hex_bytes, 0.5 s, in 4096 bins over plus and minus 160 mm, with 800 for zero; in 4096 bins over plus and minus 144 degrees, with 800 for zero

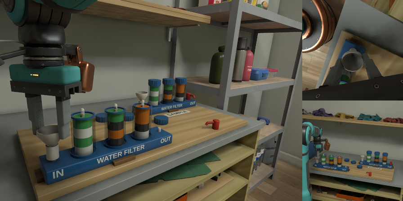R -182 156 350, 1 100 0, -97 1 25, 46. Camera 267, 1 25 97, 100 -5 0

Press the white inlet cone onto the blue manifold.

7FE7FF847800800800AB6
